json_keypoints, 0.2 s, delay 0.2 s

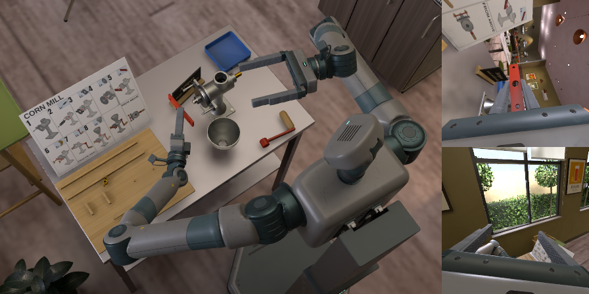R 375 130 681, 28 96 -9, 92 -29 -27, 128. L 628 219 171, 84 -54 -6, 5 -4 100, 31. Camera -206 607 1920, 34 -23 -91, -50 -86 4
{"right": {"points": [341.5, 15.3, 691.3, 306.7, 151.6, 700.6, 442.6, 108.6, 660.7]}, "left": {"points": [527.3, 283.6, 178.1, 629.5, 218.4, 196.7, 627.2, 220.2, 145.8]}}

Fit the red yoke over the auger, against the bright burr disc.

{"right": {"points": [341.1, 15.1, 691.4, 306.3, 151.4, 700.6, 442.3, 108.5, 660.9]}, "left": {"points": [533.1, 248.6, 177.0, 632.3, 181.1, 186.5, 632.3, 181.2, 166.5]}}
